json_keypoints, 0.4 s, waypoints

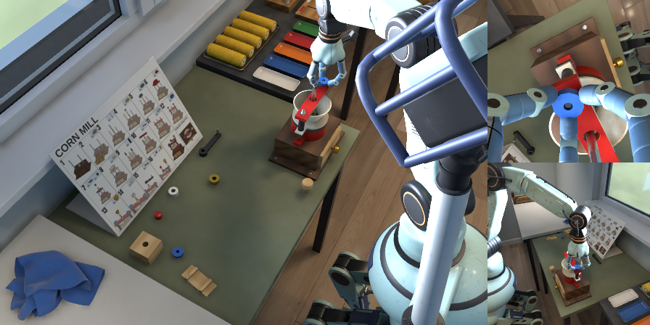R 358 -280 225, -3 0 -100, -56 83 1, 24, tips 0 -20 145, 18 10 145, -17 10 145. Base. Camera 20 762 1190, 31 -54 -78, -86 -50 0
{"arm": {"points": [360.7, -279.6, 345.1, 370.0, -298.0, 224.9, 345.3, -261.8, 225.4], "thumb": [0.0, -20.5, 145.2], "index": [17.6, 9.5, 145.1], "middle": [-16.6, 9.7, 145.0]}, "base": [0.0, 0.0, 0.000]}

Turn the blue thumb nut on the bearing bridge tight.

{"arm": {"points": [360.5, -279.4, 345.6, 354.2, -293.7, 225.8, 361.4, -265.7, 225.6], "thumb": [0.0, -14.0, 142.4], "index": [7.8, 5.0, 140.4], "middle": [-8.6, 4.5, 140.6]}, "base": [0.1, 0.0, 0.000]}
